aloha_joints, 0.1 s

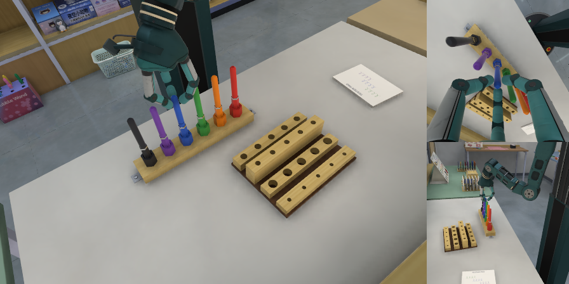R joints 39 2 120 -22 -88 -151, 318 -249 170, -1 1 -100, -26 96 1, 18, tips 0 -18 152, 15 9 152, -15 9 152. Torso joints 817. Camera 746 -411 546, -56 31 -77, 59 80 -11
[0.689, 0.034, 2.097, -0.381, -1.542, -2.634, 0.12, 0.000, -0.018, 0.152, 0.015, 0.009, 0.152, -0.015, 0.009, 0.152, 0.817]

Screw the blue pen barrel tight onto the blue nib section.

[0.763, 0.004, 2.130, -0.151, -1.449, -2.939, 0.11, 0.000, -0.017, 0.152, 0.014, 0.008, 0.152, -0.014, 0.008, 0.152, 0.817]
